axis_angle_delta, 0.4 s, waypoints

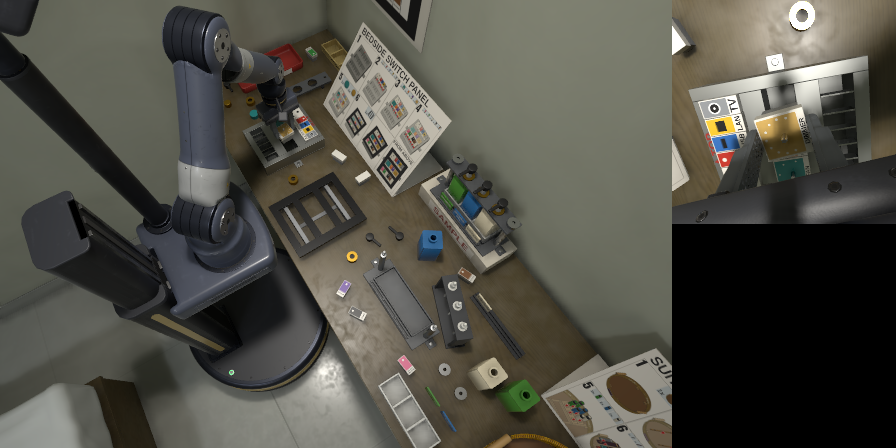R 365 252 108, 1 -8 -100, -99 -11 0, 44. Base. Camera 128 -507 1122, 19 37 -91, 86 -51 -3

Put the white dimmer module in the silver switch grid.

position: 0.5 -1.3 -0.5; rotation: -0.02 0.01 -1.00 6.3; gripper: 3.4
base: 0.0 0.0 0.0
